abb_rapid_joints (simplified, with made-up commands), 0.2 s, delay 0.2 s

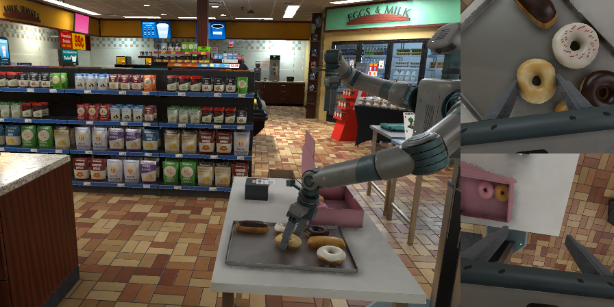R joints 108 65 -79 123 -68 108 -117, 447 -344 414, 0 0 -100, 0 -100 0, 128. L joints 74 50 -100 88 78 -49 6, 680 322 22, 25 -18 -95, -59 -81 0, 80. Torso joints 777. Base. Camera 830 1578 630, 5 -97 -23, -100 -6 2
T_ROB_R: MoveAbsJ [107.5,64.6,-79.2,123.4,-68.3,107.6,-117.1], v10, fine, tool0;
T_ROB_R: g_MoveTo 128.0;
T_ROB_L: MoveAbsJ [74.2,50.0,-100.4,88.0,77.7,-49.2,6.0], v10, fine, tool0;
T_ROB_L: g_MoveTo 80.4;
Set_torso [776.6];
Set_base [0.0,0.0,0.0];

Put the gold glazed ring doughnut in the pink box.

T_ROB_R: MoveAbsJ [107.6,64.6,-79.2,123.5,-68.3,107.6,-117.0], v10, fine, tool0;
T_ROB_L: MoveAbsJ [80.3,53.1,-99.8,95.1,78.7,-55.1,10.7], v200, fine, tool0;
T_ROB_L: g_MoveTo 79.9;
Set_base [0.1,0.0,0.0];
